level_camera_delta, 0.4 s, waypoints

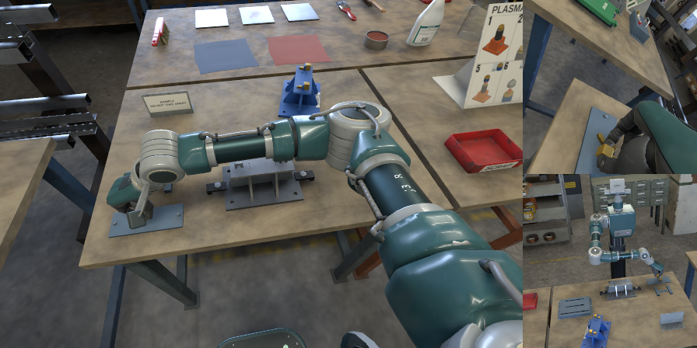R -271 507 254, -2 100 0, -100 -2 7, 2, tips 15 34 125, 16 58 126, 7 44 67, -10 40 59, -21 40 54. Base. Head -10 54. Camera 556, 0 81 59, 100 0 0

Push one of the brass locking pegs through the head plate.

R500496500500500500498t501510497i502491497m500500496r500500498l500501497 B500499500 E500500
